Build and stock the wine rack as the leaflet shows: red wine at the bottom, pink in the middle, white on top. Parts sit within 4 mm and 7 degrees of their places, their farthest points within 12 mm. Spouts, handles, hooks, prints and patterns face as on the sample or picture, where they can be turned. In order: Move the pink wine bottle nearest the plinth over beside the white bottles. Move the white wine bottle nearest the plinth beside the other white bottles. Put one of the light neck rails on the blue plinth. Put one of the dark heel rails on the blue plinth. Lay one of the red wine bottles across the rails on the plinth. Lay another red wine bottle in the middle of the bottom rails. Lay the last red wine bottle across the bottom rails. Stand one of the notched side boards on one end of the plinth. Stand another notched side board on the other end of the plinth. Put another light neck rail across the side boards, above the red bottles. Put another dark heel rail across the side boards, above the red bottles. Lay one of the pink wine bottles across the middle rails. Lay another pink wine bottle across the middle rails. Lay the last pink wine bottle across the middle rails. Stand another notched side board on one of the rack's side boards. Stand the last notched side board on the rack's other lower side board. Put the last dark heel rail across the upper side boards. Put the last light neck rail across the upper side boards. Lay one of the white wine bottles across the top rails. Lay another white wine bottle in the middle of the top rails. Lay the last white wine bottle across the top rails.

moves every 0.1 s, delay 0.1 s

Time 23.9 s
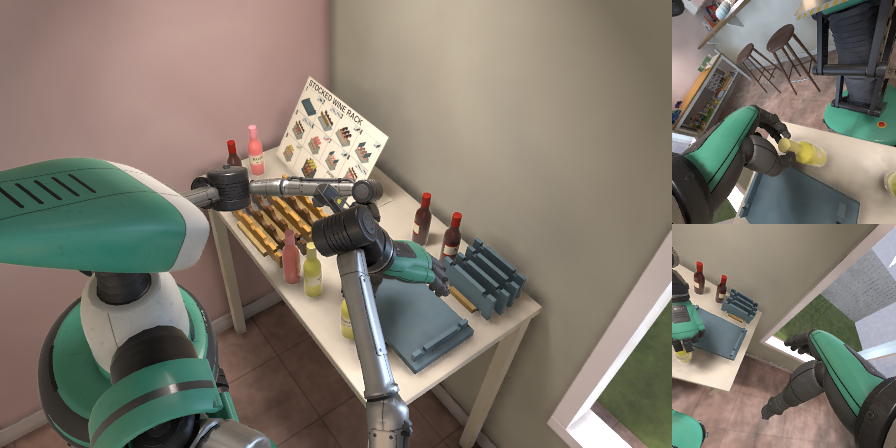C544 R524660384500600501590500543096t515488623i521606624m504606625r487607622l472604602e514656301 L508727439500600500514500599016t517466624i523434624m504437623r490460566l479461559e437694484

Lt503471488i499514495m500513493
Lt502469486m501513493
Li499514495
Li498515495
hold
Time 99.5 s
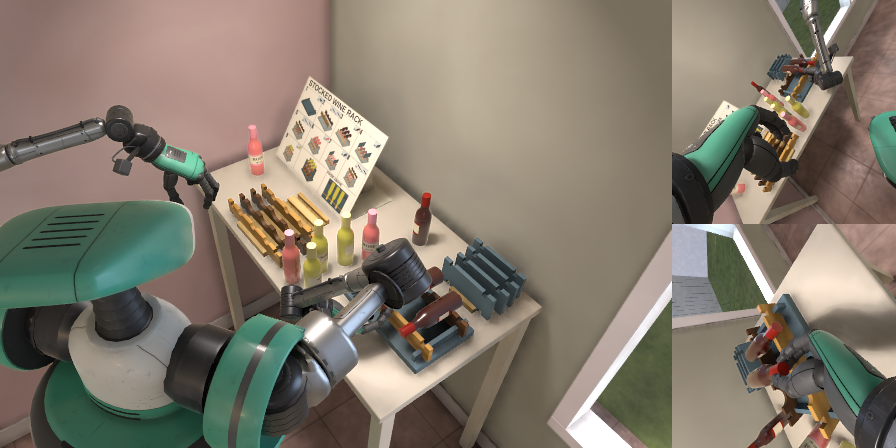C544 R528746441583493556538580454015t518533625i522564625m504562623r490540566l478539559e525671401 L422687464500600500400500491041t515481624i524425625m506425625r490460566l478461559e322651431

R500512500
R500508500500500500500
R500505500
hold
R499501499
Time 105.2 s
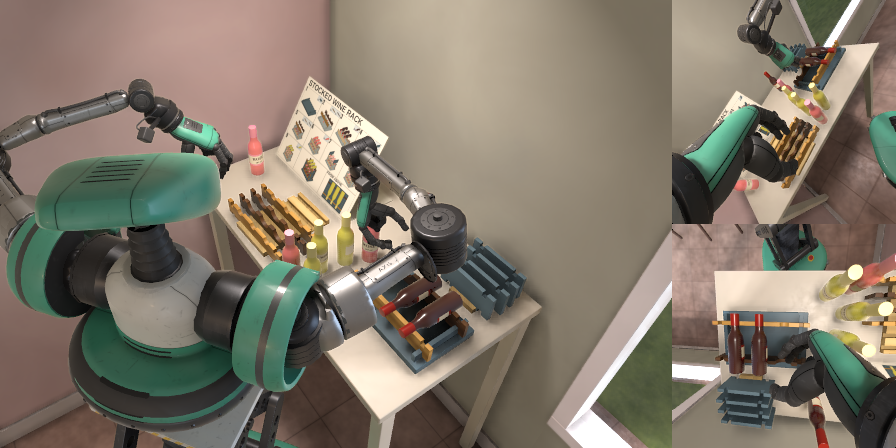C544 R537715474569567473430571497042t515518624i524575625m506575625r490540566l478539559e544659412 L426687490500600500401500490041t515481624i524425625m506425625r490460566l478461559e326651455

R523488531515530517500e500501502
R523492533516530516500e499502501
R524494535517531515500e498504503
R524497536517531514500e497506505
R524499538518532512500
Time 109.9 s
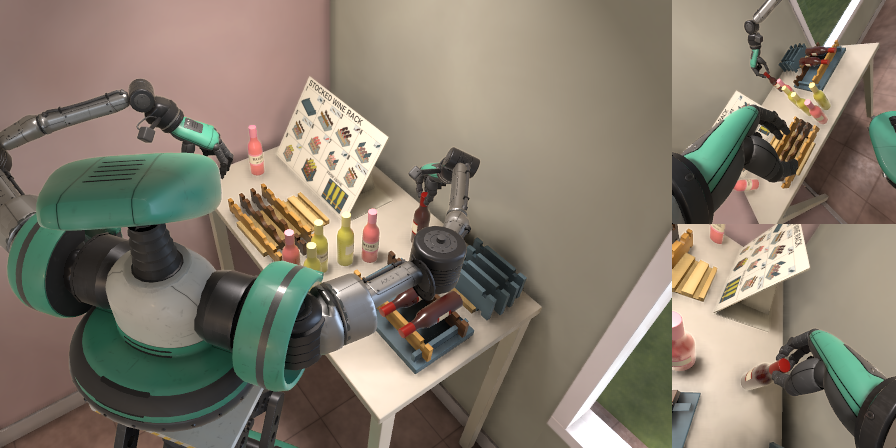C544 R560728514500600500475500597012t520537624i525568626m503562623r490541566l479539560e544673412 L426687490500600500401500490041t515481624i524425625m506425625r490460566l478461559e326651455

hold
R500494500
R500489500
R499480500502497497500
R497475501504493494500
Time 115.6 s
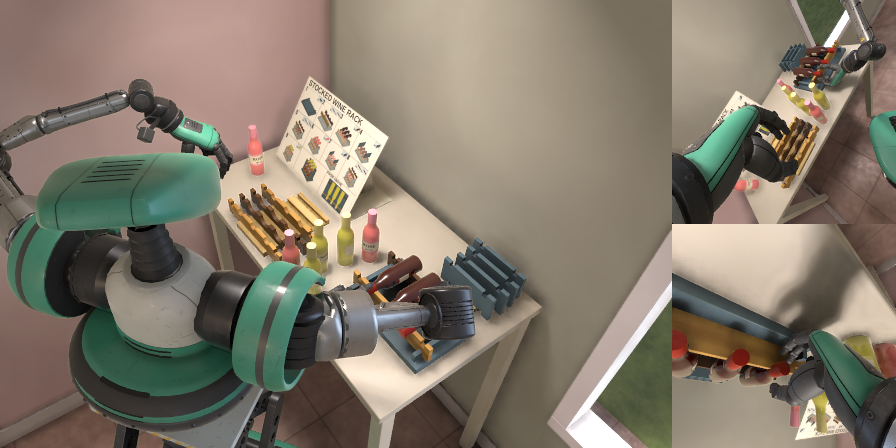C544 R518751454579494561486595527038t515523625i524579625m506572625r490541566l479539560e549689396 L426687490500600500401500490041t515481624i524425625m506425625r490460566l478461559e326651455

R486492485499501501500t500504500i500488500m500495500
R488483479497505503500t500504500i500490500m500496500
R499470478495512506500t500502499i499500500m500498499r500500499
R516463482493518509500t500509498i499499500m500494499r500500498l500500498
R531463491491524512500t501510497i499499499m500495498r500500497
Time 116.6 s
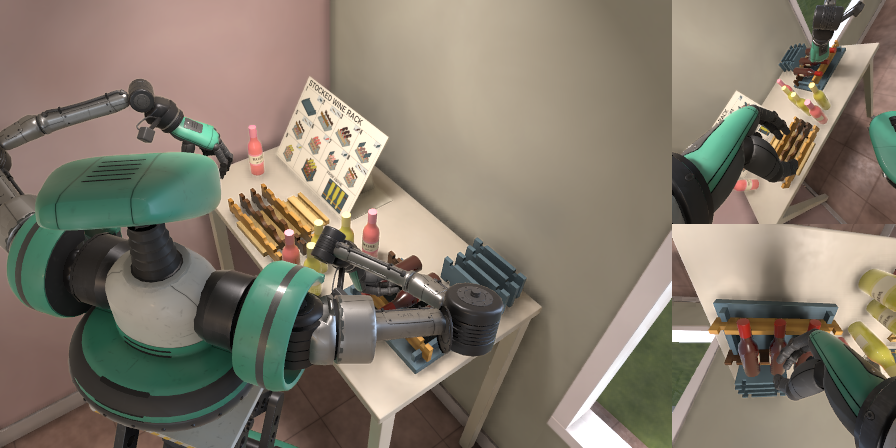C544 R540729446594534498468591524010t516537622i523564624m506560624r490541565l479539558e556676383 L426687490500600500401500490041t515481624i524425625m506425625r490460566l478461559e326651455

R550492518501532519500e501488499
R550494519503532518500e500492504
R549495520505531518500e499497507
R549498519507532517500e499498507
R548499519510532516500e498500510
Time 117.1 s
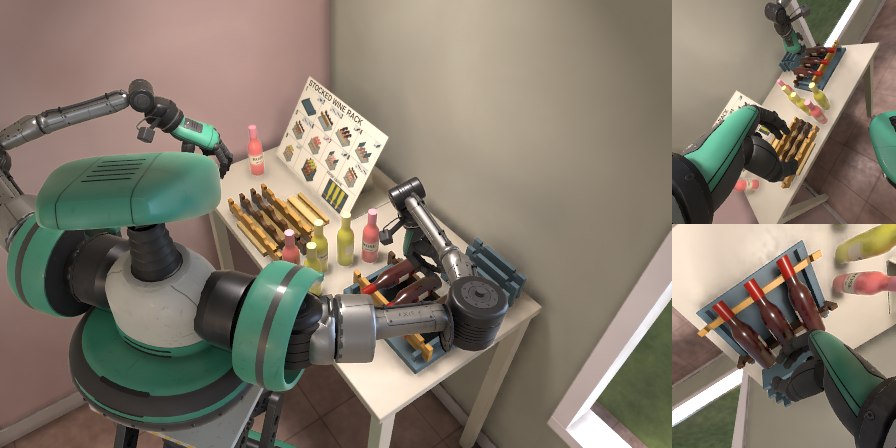C544 R566728455559565452462575554020t515530624i524564625m506564625r490541566l478539560e556672384 L426687490500600500401500490041t515481624i524425625m506425625r490460566l478461559e326650455

R547500520513533515500e498501511
R545502519515533513500
R542504518516533511500
R538504516517532508500
R535505516518532506500
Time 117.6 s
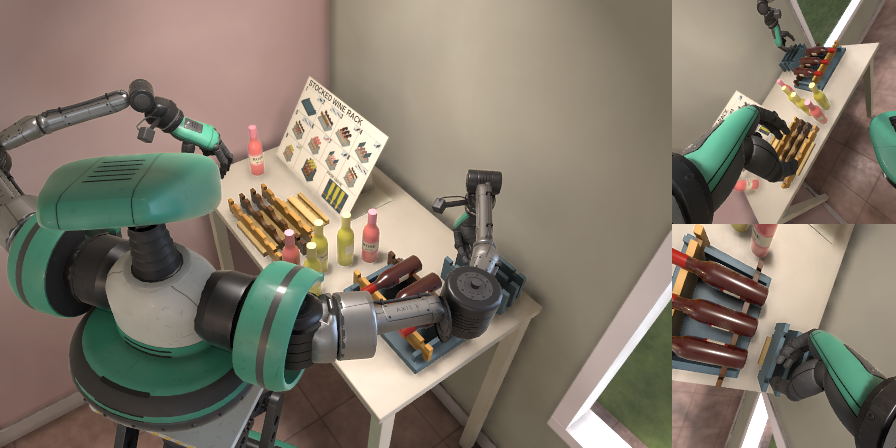C544 R584730464517585450486552584020t515529624i524564625m506564625r490541566l478539560e554674390 L426687490500600500401500490041t515481624i524425625m506425625r490460566l478461559e326651455

R532506515519532503500
R529507514519532501500
R525508514519533498500
R522509514519533496500
R518511514519533493500
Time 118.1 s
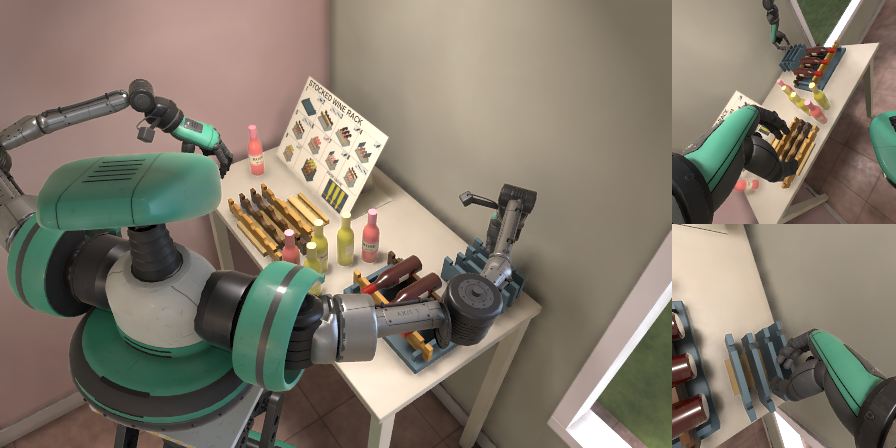C544 R597734473494597478538523590020t515529624i524564625m506564625r490541566l478539560e555676386 L426687490500600500401500490041t515481624i524425625m506425625r490460566l478461559e326651455

R514511513518533490500
R509512513516532488500e501501488
R506510512514528489500
R504507510511520491500
R501505506506513494500
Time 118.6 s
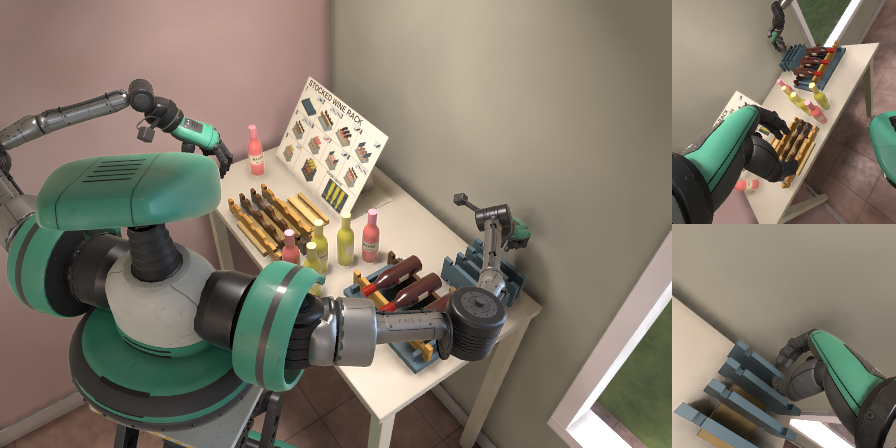C544 R603739480508600506580490560020t515529624i524564625m506564625r490541566l478539560e555678382 L426687490500600500401500490041t515481624i524425625m506425625r490460566l478461559e326651455

hold
hold
R500500500
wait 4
R500500500
R500501500
hold
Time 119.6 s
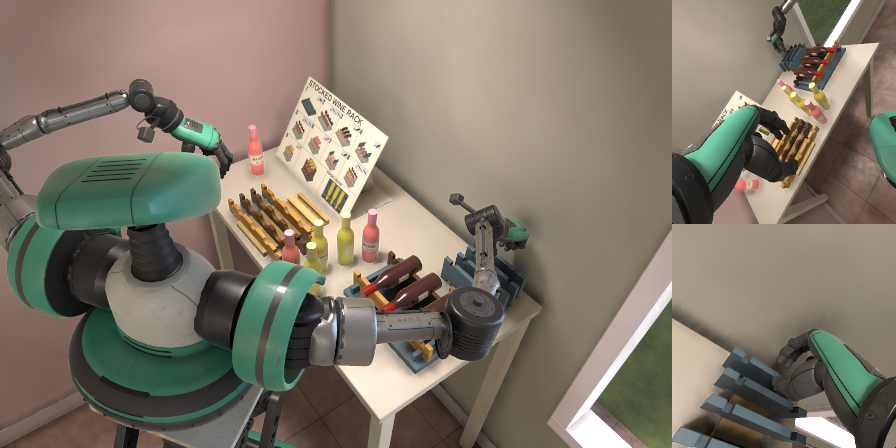C544 R603740480510599506581489557020t515529624i524564625m506564625r490541566l478539560e555679383 L426687490500600500401500490041t515481624i524425625m506425625r490460566l478461559e326651455

hold
hold
R501503500
R503508500t500507498i499498499m500497499r500500499l501500499
R505513500t500502500i500499500m500498500r500499500l501500500
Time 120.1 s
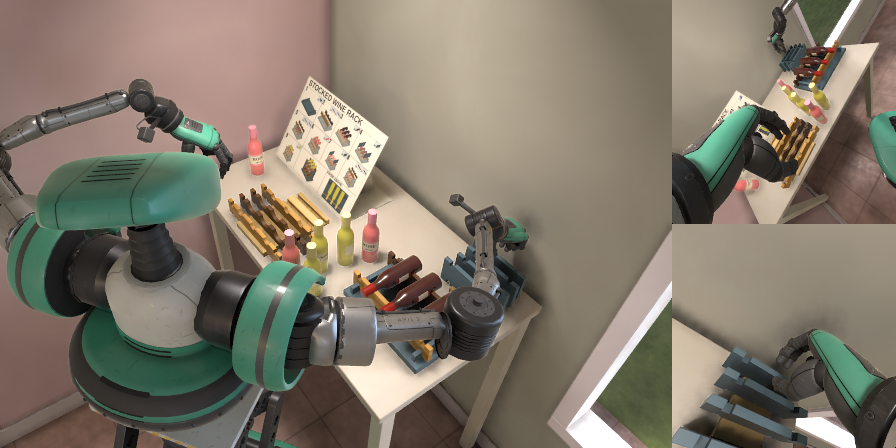C544 R604742481510599506581489557016t515532624i524564624m506563625r490541566l479539560e555679383 L426687490500600500401500490041t515481624i524425625m506425625r490460566l478461559e326651455

R505516500500501501500t500505499i499499500r500500499l500500499
R503517500t501513496i499494499m500494498r500500498l500500498
R501515501t500498501i500500501m500500501r499500500l500499500
R501510500t500502500i500499500m500498500l501500500
R500509499t499492502i501502501m500503501r500500501l500500501
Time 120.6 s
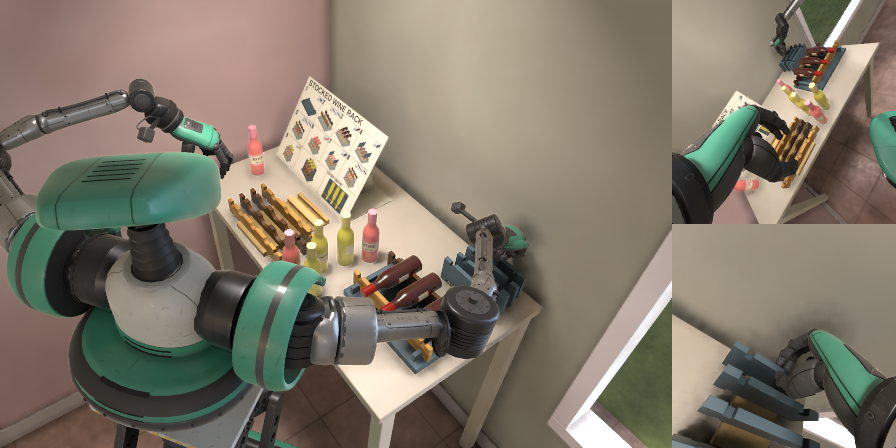C544 R605749481509599506582489557011t515535623i523562625m506561625r490540566l479539559e554682386 L426687490500600500401500490041t515481624i524425625m506425625r490460566l478461559e326651455

hold
hold
hold
hold
hold
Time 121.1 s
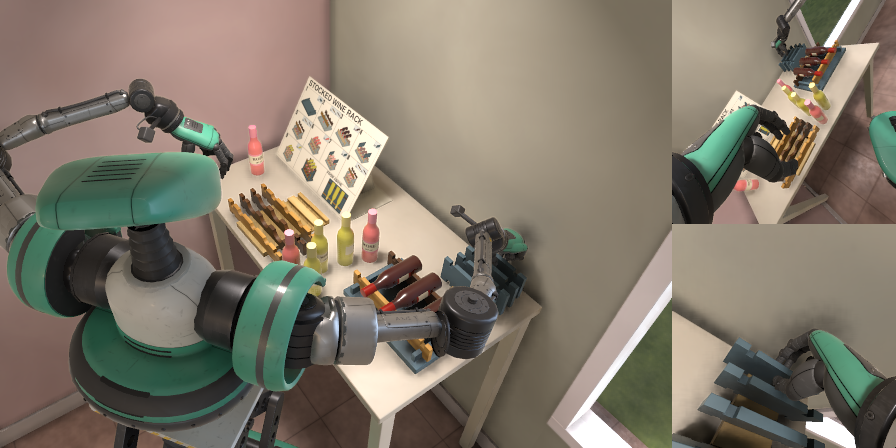C544 R605749481509599506582489557017t515531624i524563625m506563625r490540566l478539559e554682386 L426687490500600500401500490041t515481624i524425625m506425625r490460566l478461559e326651455

Rt500502500i500497500m500498500
Rt500504500i500495500m500496500
Rt500504500i500495500m500496500
Rt500504500i500494500m500496500
Rt500504500i500498500m500496500
Rt500499500i499500499m500495500
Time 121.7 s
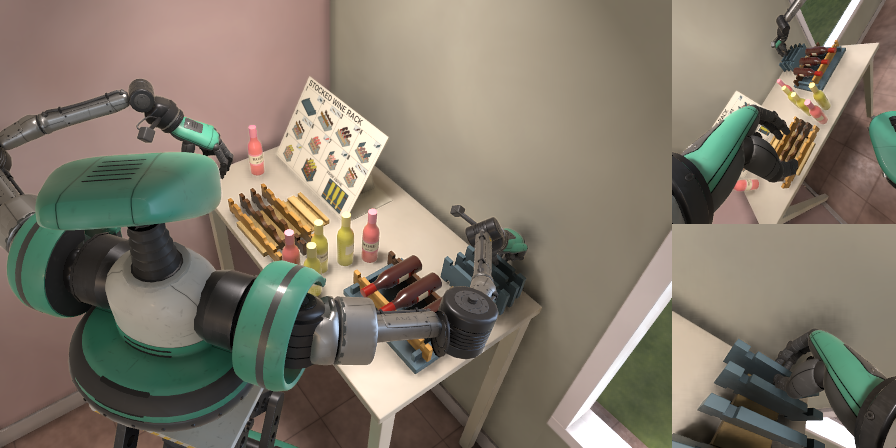C544 R605749481509599506582489556009t515534625i524558626m506558625r490540566l478539559e554682386 L426687490500600500401500490041t515481624i524425625m506425625r490460566l478461559e326651455

Rt501504499i499496499m500499499
Rt502515495i498491497m500495497r500500498l501500498
Rt503525490i498487495m499491494r500500497
Rt503527488i497486494m499489494l501500497
Rt503526489i497486494r500500497
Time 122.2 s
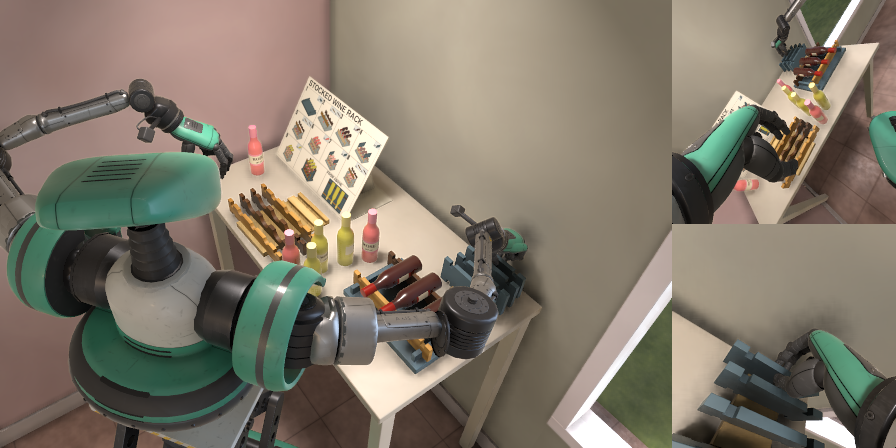C544 R605750481509599506582489556006t515536624i524556625m506557625r490540564l479539558e554682386 L426687490500600500401500490041t515481624i524425625m506425625r490460566l478461559e326651455

Rr500500497l501500497
Rm500489495
Rr500500497l500500498
Rl500500498
Rr500501498l501499500
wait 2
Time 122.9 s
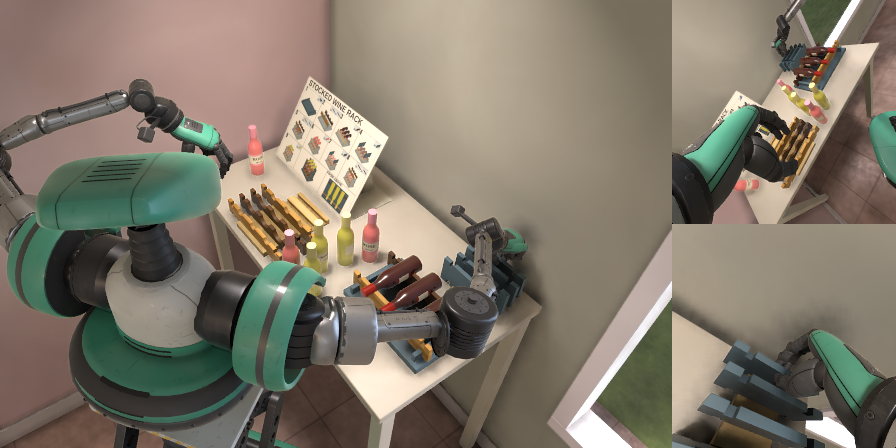C544 R605749481509599506582489556006t515536624i524556625m507557625r491541559l480538554e554682386 L426687490500600500401500490041t515481624i524425625m506425625r490460566l478461559e326651455

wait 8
Re499508499
Re497514498
R500500500e496518497
Re495517498
Re495518498
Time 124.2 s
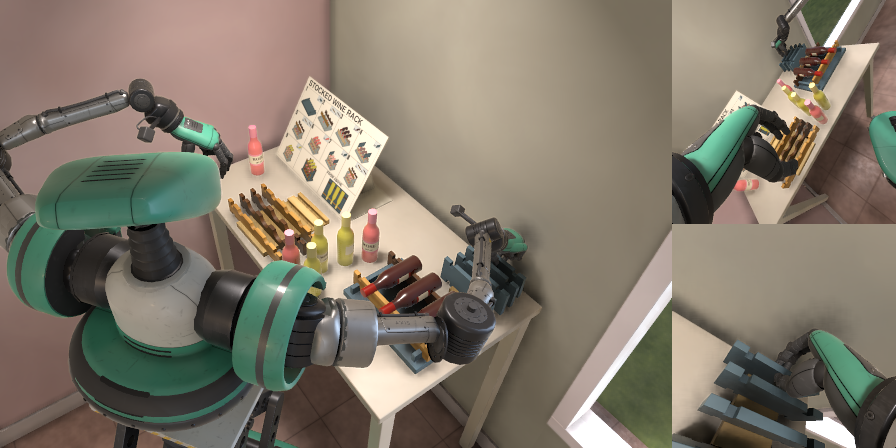C544 R605750481509599506582490557006t515536624i524556625m507557625r491541559l480538554e552689385 L426687490500600500401500490041t515481624i524425625m506425625r490460566l478461559e326651455

R500499500e494518499
Re492520499
Re491520501
Re490520502
Re489521503
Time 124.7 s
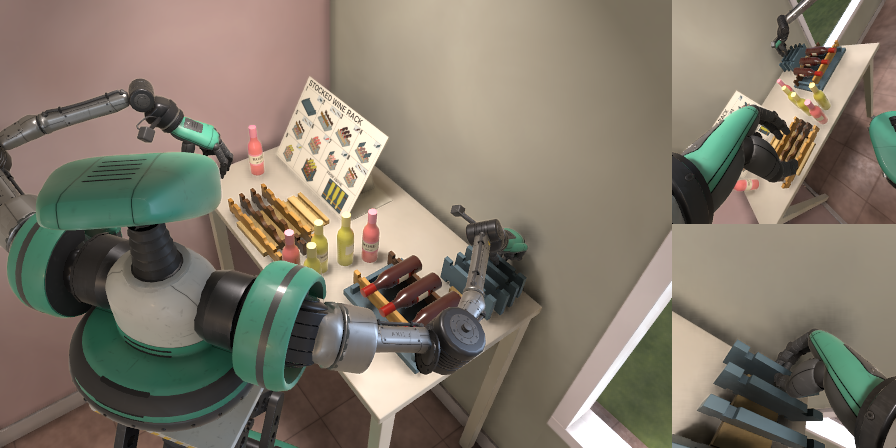C544 R605750481508599506582490557006t515536624i524556625m507557625r491541559l480538554e549698385 L426687490500600500401500490041t515481624i524425625m506425625r490460566l478461559e326651455

R501499499e488522505
Re486522506
Re484521508
Re483520510
R500499500e482519512
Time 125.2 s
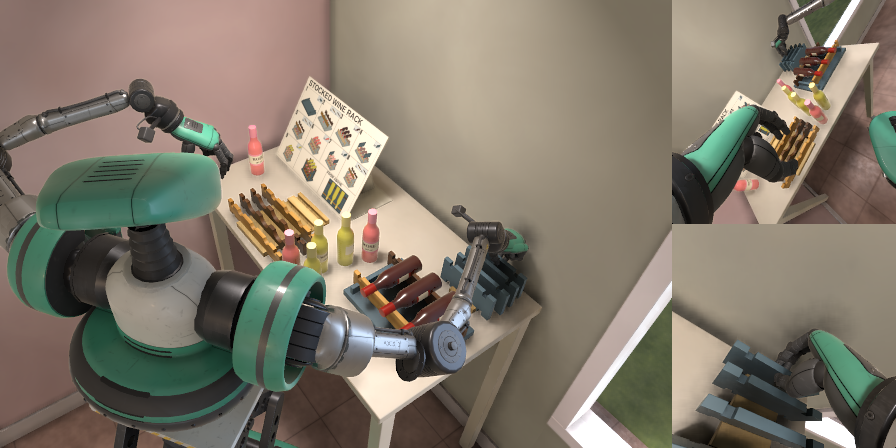C544 R605750481508599506582490557006t515536624i524556625m507557625r491541559l480538554e541709389 L426687490500600500401500490041t515481624i524425625m506425625r490460566l478461559e326651455

Re481518514
R500500499
Re493506504
hold
hold
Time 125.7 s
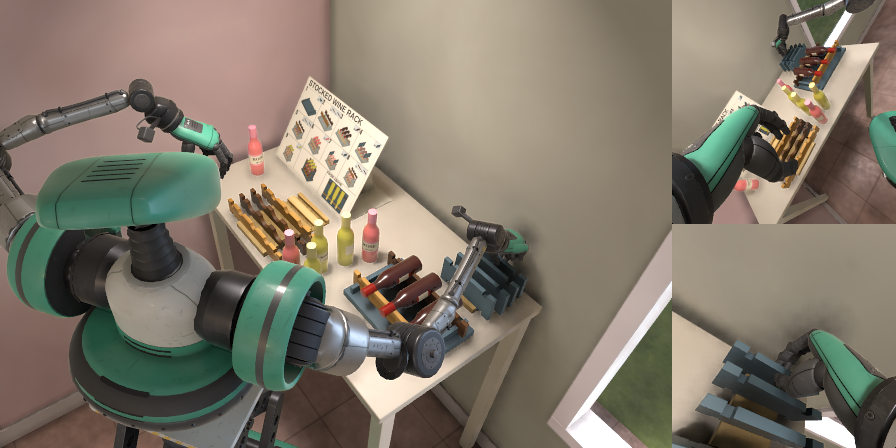C544 R605750481508599506582490557006t515536624i524556625m507557625r491541559l480538554e536715393 L426687490500600500401500490041t515481624i524425625m506425625r490460566l478461559e326651455

hold
R500495500
R499489500
R499476499
R497463499
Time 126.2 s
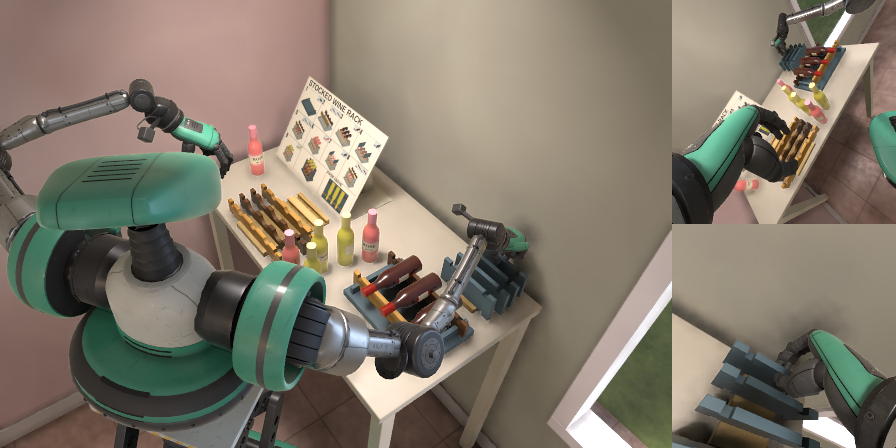C544 R605743480509599506582490557006t515536624i524556625m507557625r491541559l480538554e536714392 L426687490500600500401500490041t515481624i524425625m506425625r490460566l478461559e326651455

R495451498500498499500
R491447497500494499500
R484451496501486499500
R474459496502478499500
R462470495502472499500
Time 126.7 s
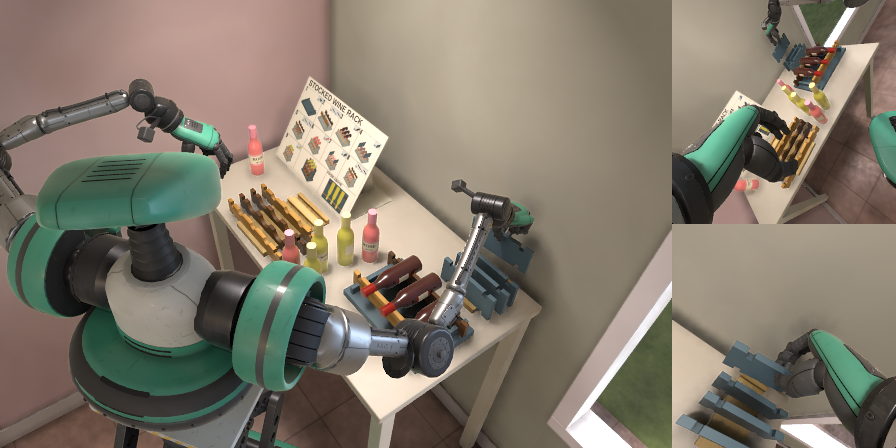C544 R598722479509599509570487570006t515536624i524556625m507557625r491541559l480538554e540710389 L426687490500600500401500490041t515481624i524425625m506425625r490460566l478461559e326651455

R453477494502470499500
R445484494502469499500
R441489495502470499500
R440495495502471500500
R440500495502472501500
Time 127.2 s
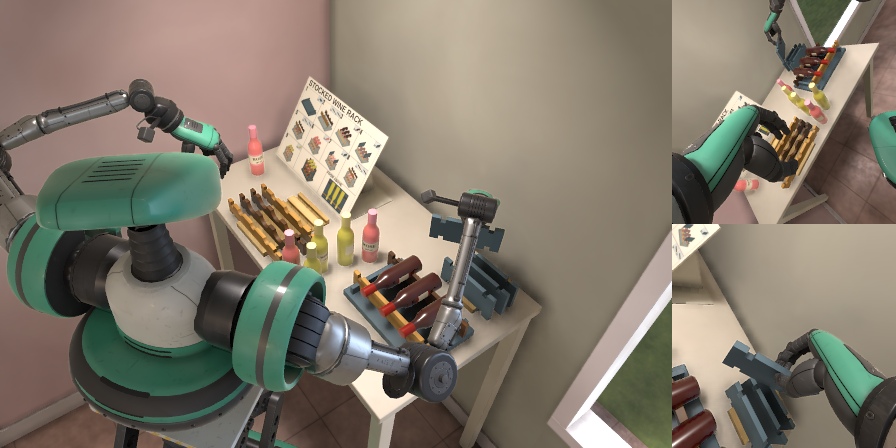C544 R571714477505599516526483595006t515536624i524556625m507557625r491541559l480538554e539714379 L426687490500600500401500490041t515481624i524425625m506425625r490460566l478461559e326651455

R441505495503472501500
R441510495503472501500
R442516495503471501500
R444521495502469502500
R451527496502469502500
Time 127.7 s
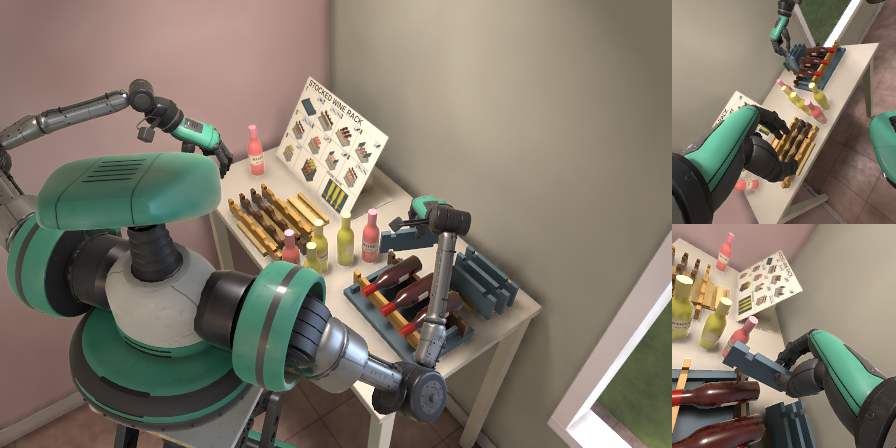C544 R539721474494598521472478593006t515536624i524556625m507557625r491541559l480538554e534721373 L426687490500600500401500490041t515481624i524425625m506425625r490460566l478461559e326651455

R461530497502471502500
R473527499502477502500
R485519499502484502500
R493510500501492501500
hold
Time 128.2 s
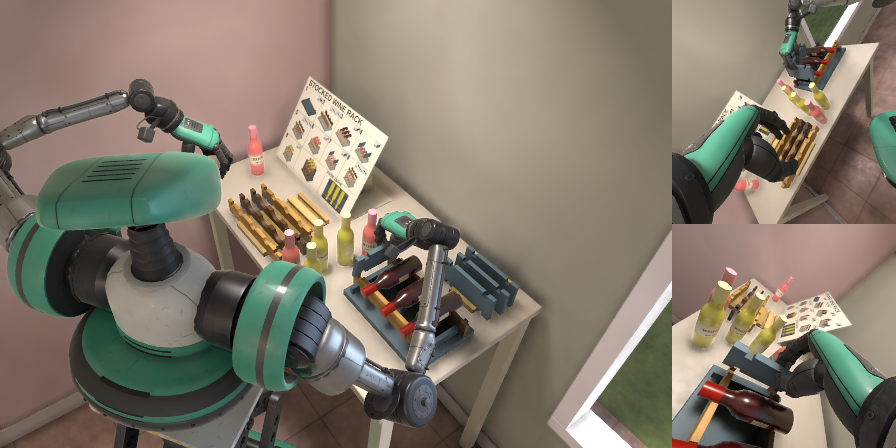C544 R529731473486597521446475580006t515536624i524556625m507557625r491541559l480538554e531723372 L426687490500600500401500490041t515481624i524425625m506425625r490460566l478461559e326651455

hold
hold
R499501499
R499503499501500500500
R498504499502500500500
R498504500
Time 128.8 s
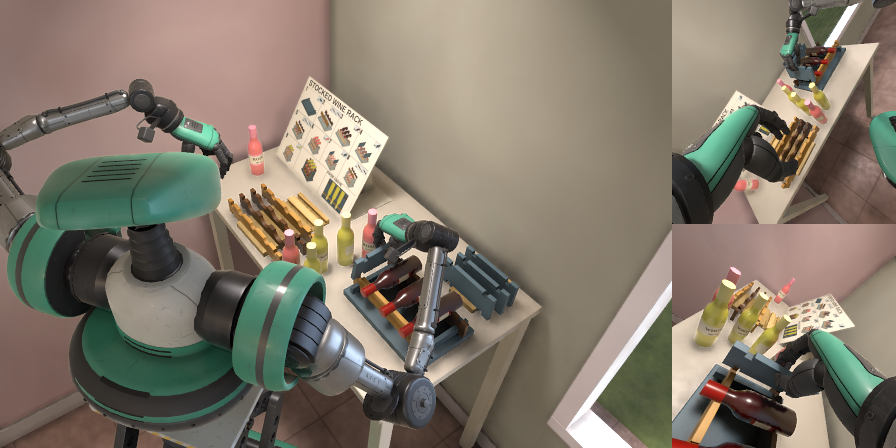C544 R528732473486597522446474580006t515536624i524556625m507557625r491541559l480538554e530724371 L426687490500600500401500490041t515481624i524425625m506425625r490460566l478461559e326651455

R499504500
R500503500
R499502499
hold
R499501500500500501500
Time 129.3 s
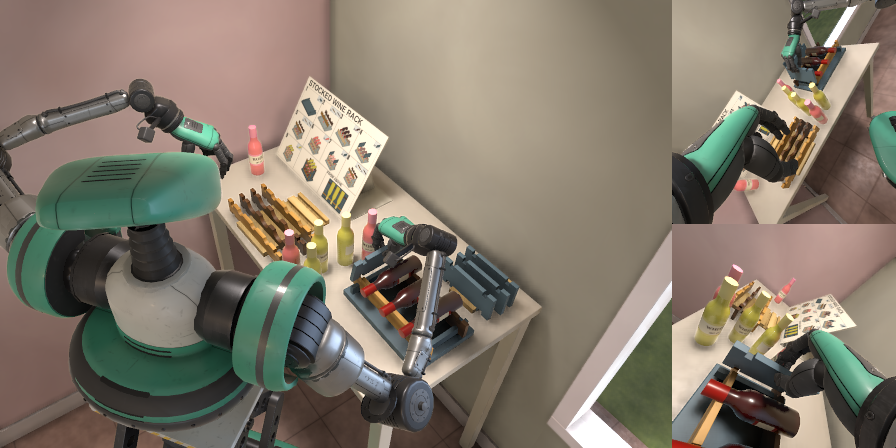C544 R528733473486596522446474580006t515536624i524556625m507557625r491541559l480538554e530725371 L426687490500600500401500490041t515481624i524425625m506425625r490460566l478461559e326651455

R501501501499500502500
R502501501
R503501502499500501500
R502502501
hold
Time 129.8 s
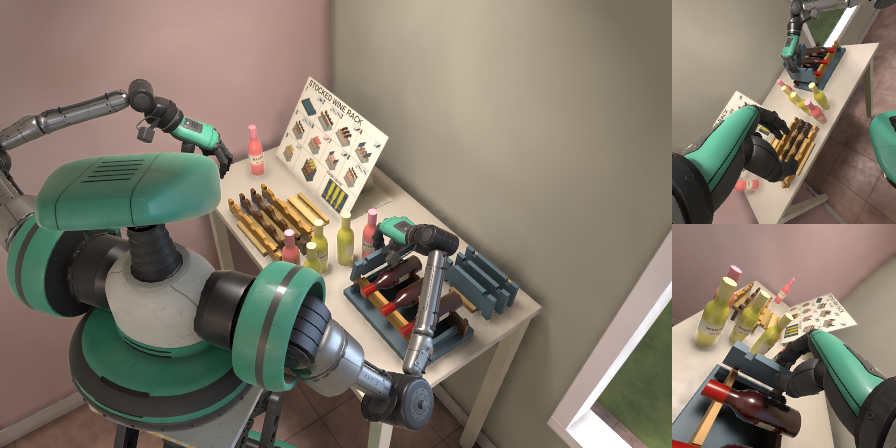C544 R529734474484596521447473580006t515536624i524556625m507557625r491541559l480538554e530724372 L426687490500600500401500490041t515481624i524425625m506425625r490460566l478461559e326651455

hold
hold
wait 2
R499502500
R499504500500501500500
R499505499
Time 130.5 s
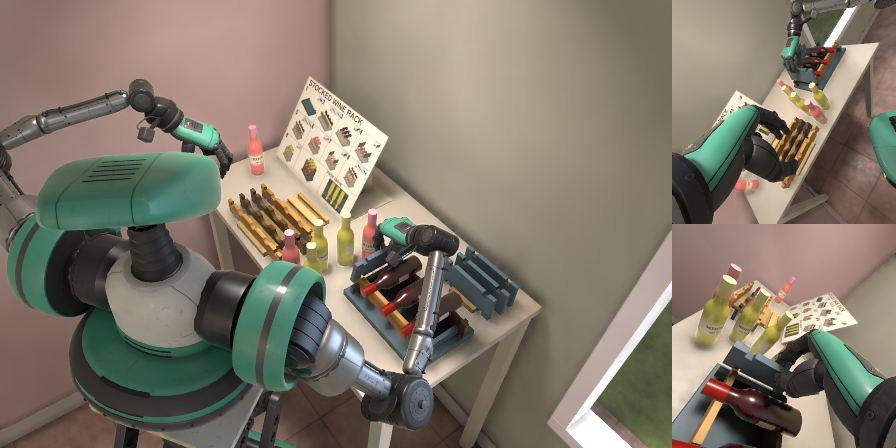C544 R528735474484596521447473580006t515536624i524556625m507557625r491541559l480538554e530725371 L426687490500600500401500490041t515481624i524425625m506425625r490460566l478461559e326651455

R500504499
R500503499498500498500
R500502499497500497500
R500500499497500497500
R500501499497500498500
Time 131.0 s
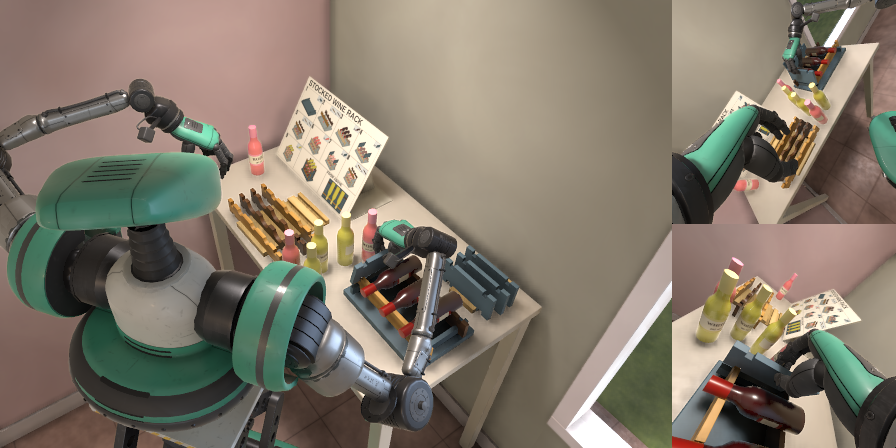C544 R529737473487597518447477581006t515536624i524556625m507557625r491541559l480538554e530724371 L426687490500600500401500490041t515481624i524425625m506425625r490460566l478461559e326651455

hold
R500501500
R499502500
hold
hold
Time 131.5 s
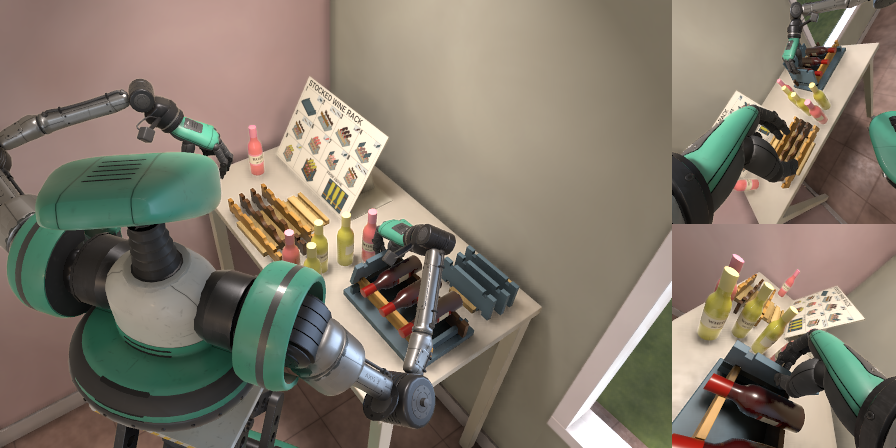C544 R529737473488598517447479582006t515536624i524556625m507557625r491541559l480538554e531724372 L426687490500600500401500490041t515481624i524425625m506425625r490460566l478461559e326651455

R499500499501499501500
R500499498
R500499498501499501500
hold
R500501499501500500500
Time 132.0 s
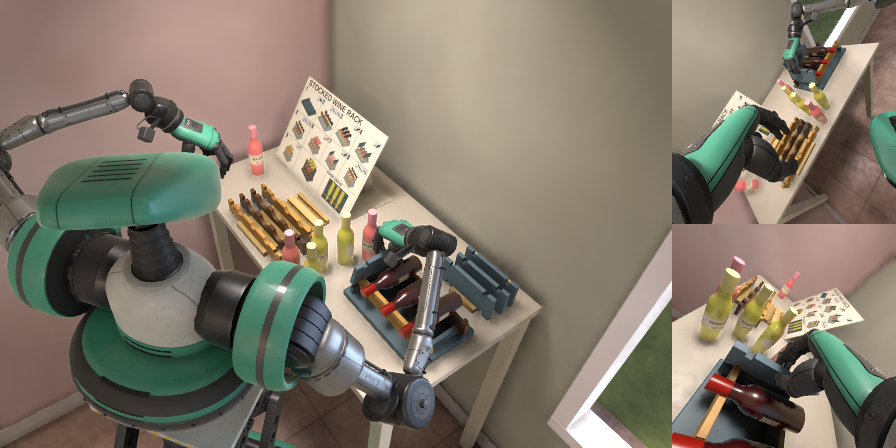C544 R529737473486597518446477581006t515536624i524556625m507557625r491541559l480538554e530724371 L426687490500600500401500490041t515481624i524425625m506425625r490460566l478461559e326651455

R500502499
R500503499
R500503500
R500503500
hold
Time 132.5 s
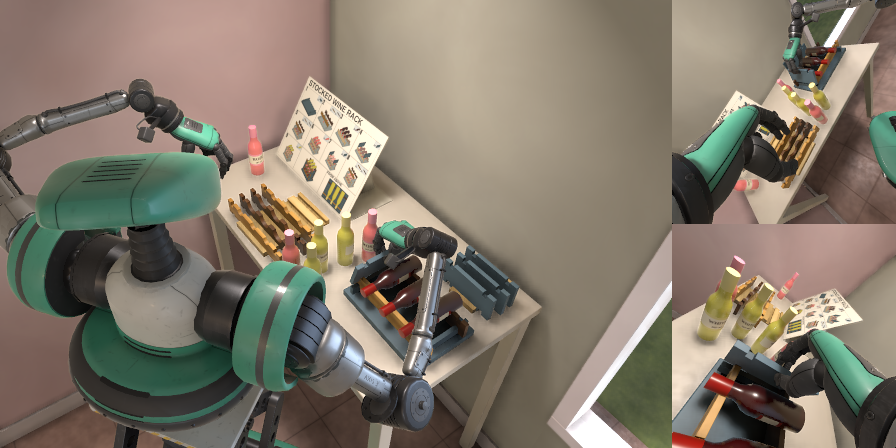C544 R529737473486597519446477581006t515536624i524556625m507557625r491541559l480538554e530724371 L426687490500600500401500490041t515481624i524425625m506425625r490460566l478461559e326651455

hold
hold
R499501502495500498500
R497502504491500495500
R496503507489500493500
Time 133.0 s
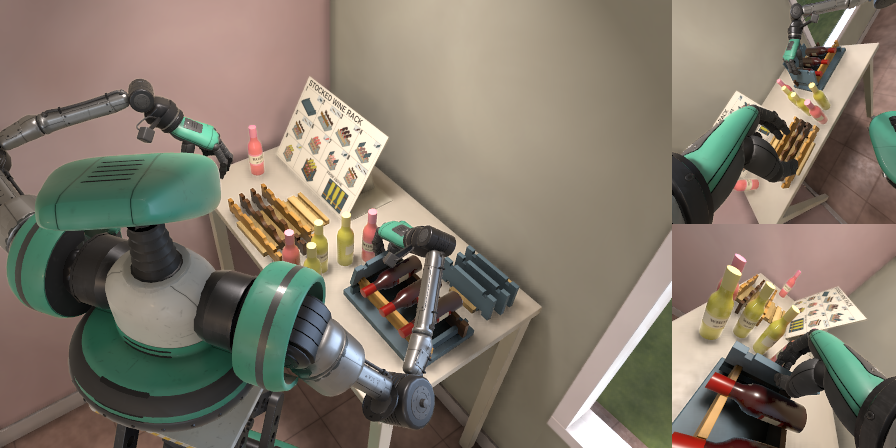C544 R528738473489599513445483582006t515536624i524556625m507557624r491541559l480538554e532723373 L426687490500600500401500490041t515481624i524425625m506425625r490460566l478461559e326651455

R495504508489500492500
R495507508490500493500
R497509507492500494500
R497506504
hold
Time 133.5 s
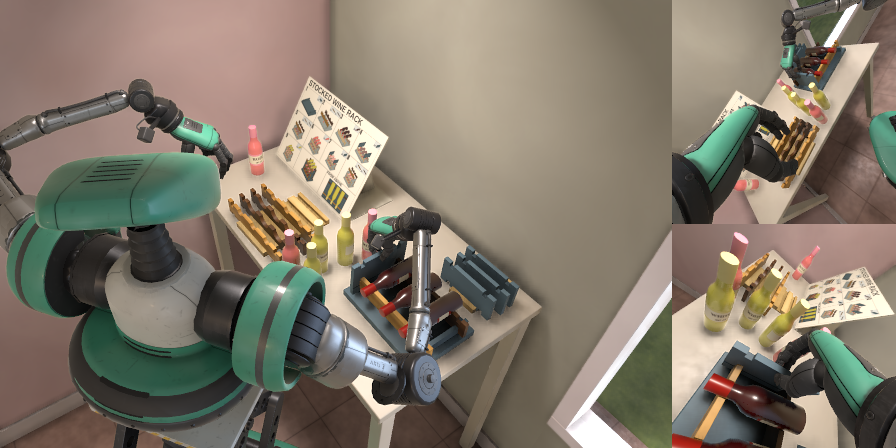C544 R527740476500600499444501583006t515536624i524556625m507557624r491541559l480538554e534720381 L426687490500600500401500490041t515481624i524425625m506425625r490460566l478461559e326651455

hold
R500502501t502520492i498490496m499492496l499500500
R501500502t501507498i499496499m500497499l499500500
Rt500499500i500501500m500501500l501500500
Rt500499500l501500500
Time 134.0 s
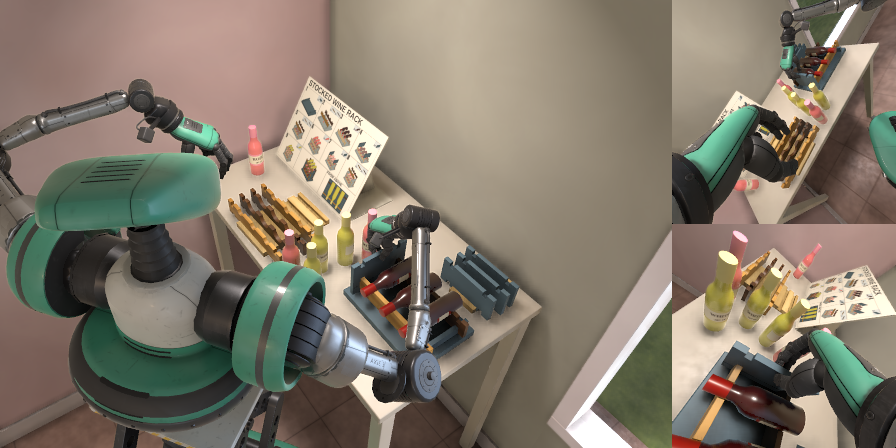C544 R527740476500600498444501583008t515534624i524556625m507557625r491541559l479538554e534720381 L426687490500600500401500490041t515481624i524425625m506425625r490460566l478461559e326651455

Rt500499500i500502500m500502500
Rt500499500i500503500m500503500
Rt500495500i500507500m500506500r500500501l500500501
Rt500492499i500509500m500508500r500500503l500500502
Rt500494500r500500504l500501504
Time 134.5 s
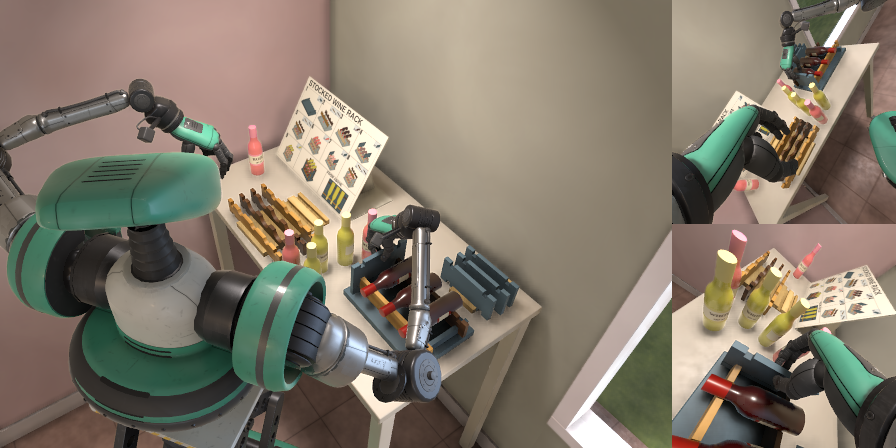C544 R527740477500600499444501583022t515527624i524565625m507565624r491541560l479538555e534720381 L426687490500600500401500490041t515481624i524425625m506425625r490460566l478461559e326651455

Rt500497500m500504501r499500504
R500499500t500499500i500502500m499502500r499501503l500501503
R500494500t500498500i500504500m499504500r500500502
R501488500500502500500i500503500r500500502
R507478499500508500500l500500501e502497503
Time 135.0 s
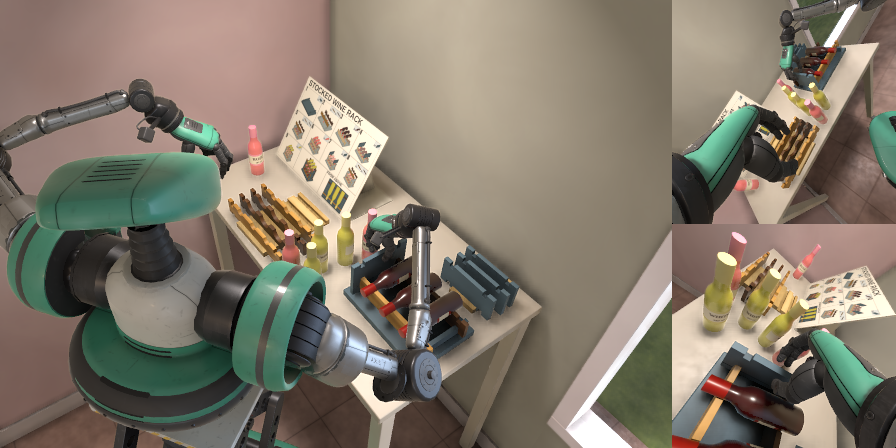C544 R527738477500600499445501583030t515525624i524570625m506570625r490541564l479539559e535719382 L426687490500600500401500490041t515481624i524425625m506425625r490460566l478461559e326651455

R515472499500515500500
R527470499500523500500r500499501
R540473499500529500500
R551479499500531500500
R557485499500531500500
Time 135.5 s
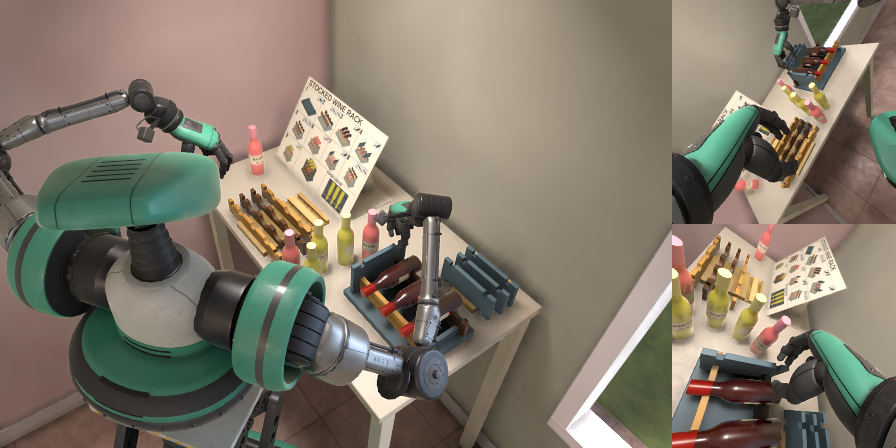C544 R546724476499600499488501599031t515524624i524570625m506571625r490540566l479539560e538716381 L426687490500600500401500490041t515481624i524425625m506425625r490460566l478461559e326651455

R560491499501530500500
R562496499501529499500
R563503499500529499500
R563509499500530499500
R561516499500531499500
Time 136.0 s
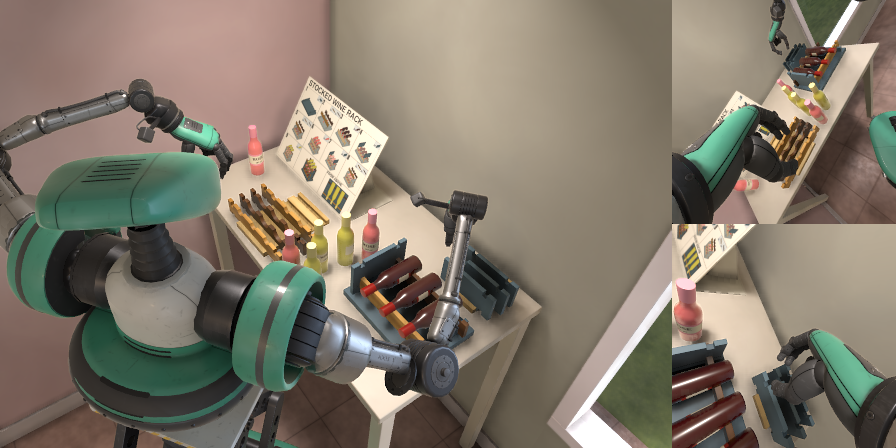C544 R577724476499600500540500592031t515524624i524570625m506571625r490540566l479539560e541712382 L426687490500600500401500490041t515481624i524425625m506425625r490460566l478461559e326651455

R558522499500531499500
R550528499500531499500
R541533499500530498500
R528530500500524498500
R516522501500516499500
